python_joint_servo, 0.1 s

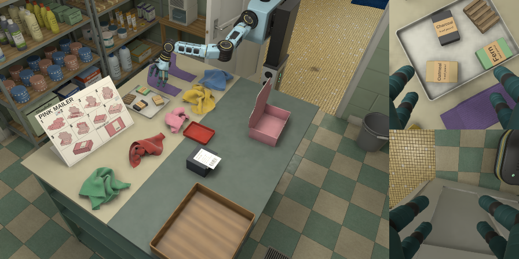R joints 69 147 -100 116 -82 63 53, 80 -586 72, 0 0 -100, -5 100 0, 57, tips 18 -37 131, 19 36 131, -19 37 131, -19 -37 131. L joints 121 103 -113 77 -113 75 -52, 352 743 146, 20 37 -91, 88 -48 0, 92, tips 19 54 131, 19 -54 131, -19 -54 131, -19 54 131. Torso joints 724. Base. Camera -601 1823 1233, 37 -58 -73, -84 -54 1
right.servo_j([1.197, 2.560, -1.738, 2.024, -1.435, 1.102, 0.927])
right.gripper.move(0.057)
right.move_thumb(0.018, -0.037, 0.131)
right.move_index(0.019, 0.036, 0.131)
right.move_middle(-0.019, 0.037, 0.131)
right.move_ring(-0.019, -0.037, 0.131)
left.servo_j([2.108, 1.797, -1.980, 1.346, -1.971, 1.313, -0.906])
left.gripper.move(0.092)
left.move_thumb(0.019, 0.054, 0.131)
left.move_index(0.019, -0.054, 0.131)
left.move_middle(-0.019, -0.054, 0.131)
left.move_ring(-0.019, 0.054, 0.131)
torso.move(0.724)
base.move(0.000, 0.000, 0.000)

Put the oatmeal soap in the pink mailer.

right.servo_j([1.197, 2.560, -1.738, 2.024, -1.436, 1.102, 0.928])
right.move_index(0.019, 0.037, 0.131)
right.move_ring(-0.019, -0.036, 0.131)
left.servo_j([2.081, 1.765, -2.041, 1.203, -1.896, 1.191, -1.014])
